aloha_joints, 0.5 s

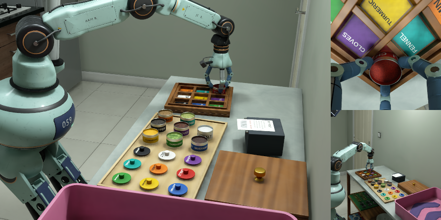R joints -35 63 45 -5 65 -73, 545 396 847, 1 0 -100, -34 94 0, 47, tips 0 -31 146, 27 15 146, -28 15 146. Torso joints 271. Base. Camera 764 -1198 1484, -25 87 -42, 96 27 0
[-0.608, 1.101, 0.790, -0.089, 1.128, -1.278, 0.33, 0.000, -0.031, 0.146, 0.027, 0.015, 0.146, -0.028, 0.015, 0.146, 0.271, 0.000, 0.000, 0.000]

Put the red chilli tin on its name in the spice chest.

[-0.608, 1.087, 0.805, -0.089, 1.129, -1.279, 0.40, 0.000, -0.037, 0.146, 0.032, 0.019, 0.146, -0.033, 0.018, 0.146, 0.271, 0.000, 0.000, 0.000]
